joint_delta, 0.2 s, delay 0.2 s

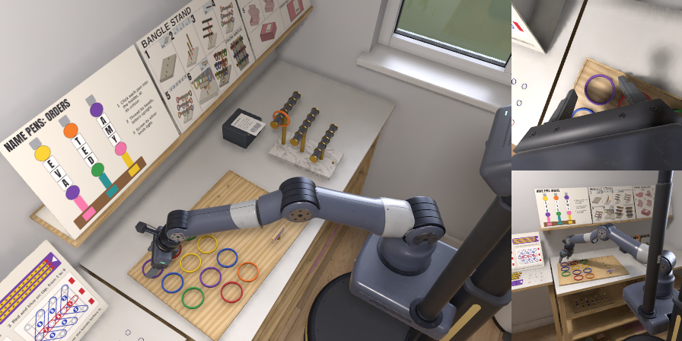R joints -34 76 27 2 46 -4, 705 438 855, 40 30 -87, 60 -80 0, 79. Torso joints 487. Base. Camera 90 815 2078, 34 -54 -77, -85 -53 0

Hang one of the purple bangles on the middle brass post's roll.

R501499504501497498500 B500500500
